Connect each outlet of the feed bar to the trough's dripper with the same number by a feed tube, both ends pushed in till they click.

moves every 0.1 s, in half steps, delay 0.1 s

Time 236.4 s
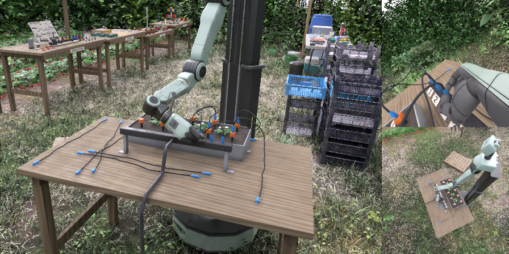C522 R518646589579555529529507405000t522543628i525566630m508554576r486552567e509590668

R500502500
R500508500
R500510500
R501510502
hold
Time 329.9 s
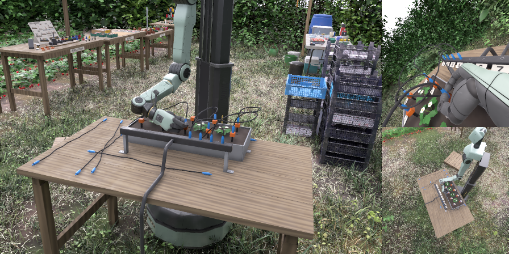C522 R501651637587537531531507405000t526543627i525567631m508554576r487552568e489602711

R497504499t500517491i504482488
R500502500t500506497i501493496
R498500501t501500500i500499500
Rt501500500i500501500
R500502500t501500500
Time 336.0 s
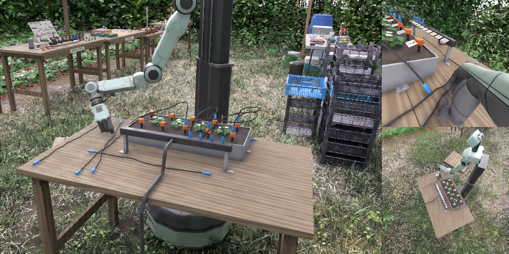C522 R401678667533594503524494403010t522536629i524577631m508553589r487548579e452605709

hold
hold
R514504504
R528506507499500498500
R532506508499498496500
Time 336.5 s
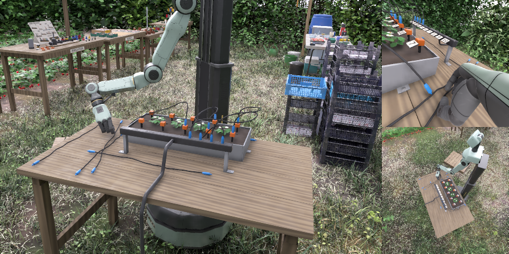C522 R403679667534594502524494403010t522536629i524577631m508553589r487548579e452605709

R530506506
R517504505
R505502502
hold
hold
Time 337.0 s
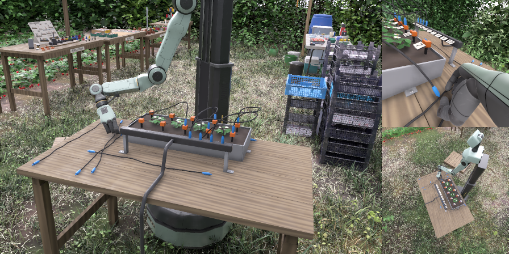C522 R408680668535594502525493403010t522536629i524577631m508553589r487548579e457607710

R517502505
R532506508
R539508509
R535508509
R521504505502500499500
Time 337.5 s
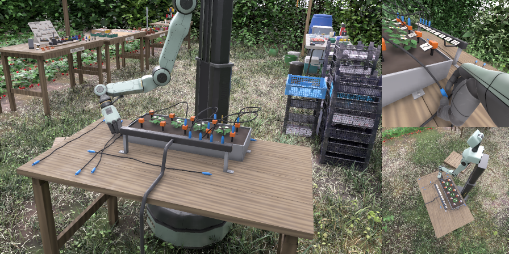C522 R415681670535594502525493403010t522536629i524577631m508553589r487548579e463609711

R505502502
hold
Rt500501500i500498500
Rt500504500i500495500
hold
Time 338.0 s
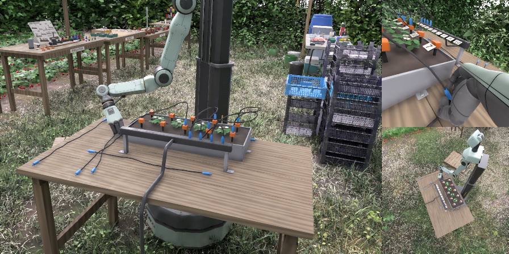C522 R416682671535594503525494403009t522536629i524576631m508553589r487548579e466610712

Rt500503500i501495500
Ri501495500
Rt500501500i501495500
Rt500503500i501495500
Rt500499500i500499500
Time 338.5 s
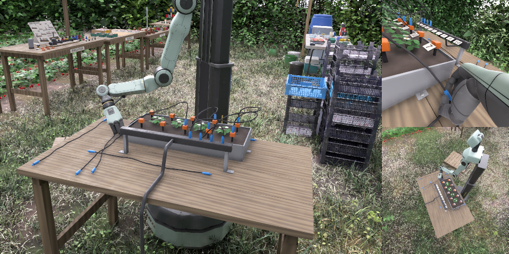C522 R416682671535594503525494403001t522540629i525568631m508553589r487548579e466610712

Rt500502498i500498498m500500499
Rt500505497i500495496m500500496r500500497
Rt501507497i501494496r500500496
Rm500500496
Rt501507498i501494498m500500496r500500497
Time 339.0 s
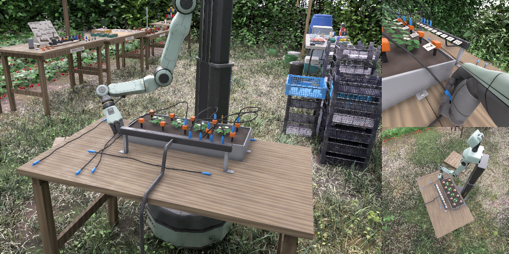C522 R416682671535594503525494403000t522542628i525567630m508553585r487548576e466610712

Rt501506498m500500496r500500497
Rt501506498m500500496r500500497
Rt501505498i501495498m500500498
Rt500502499i500498499m500500501r500500501
Rt500499500i500500499m500500502r500500502
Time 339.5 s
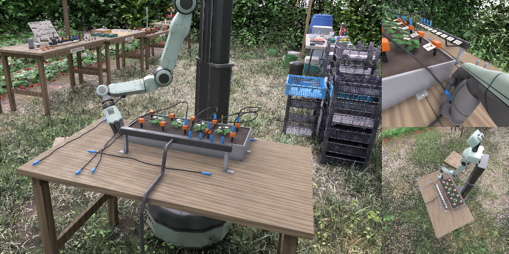C522 R416682671535594503525494403000t522542628i525567630m508553580r487548572e466610712

Ri500501500m500500502
Rt500499500
Ri500501500
Rt500497500i499503500
Rt501492502i499509499m500500502r500500502
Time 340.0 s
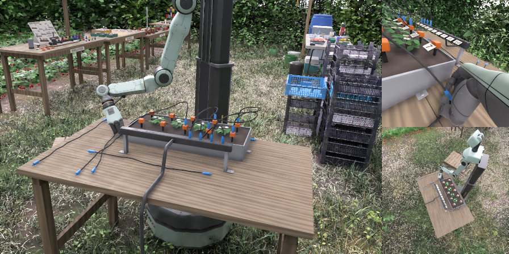C522 R416682671535594503525494403002t522540628i525569631m508553582r487548574e466610712

Rt500494500m500499504r500500504
Rt500498500i499505500m500499504r500500504
Rt500502500m500500504r500500503
R497498499t500502500m500501503
R495498498r500500501
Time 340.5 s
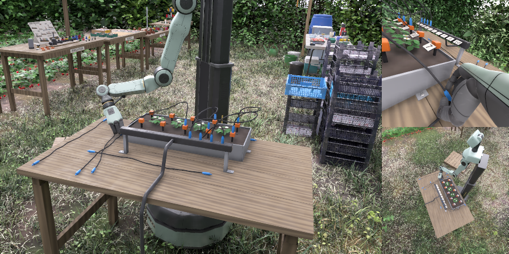C522 R416682671535594503525494403011t522535629i523577630m508552587r487548579e466610712

R496500499
Rm500500501
hold
Rt500501500i500498500
Rt500504500i501495500
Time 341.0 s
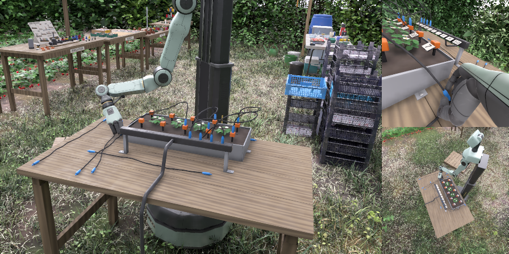C522 R415681671535594503525494403010t522536629i523577630m508553589r487548579e465610712

hold
Ri501495500
Ri500495500
Rt500501500i500495500
Rt500503500i500495500
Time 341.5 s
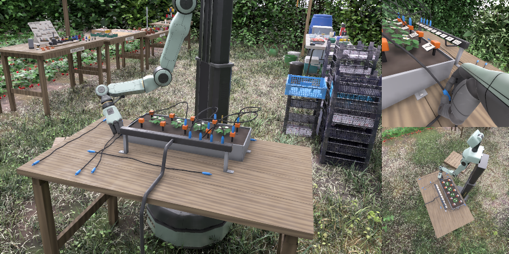C522 R415681671535594503525494403002t522540629i524570631m508553589r487548579e465610712

Rt500500499i500499500
Rt500503498i500498498m500500498r500500499
Rt501505497i501495496m500499496r500500496
Rt501506497i501494496
Rt501507497i501493497m500500496r500500496
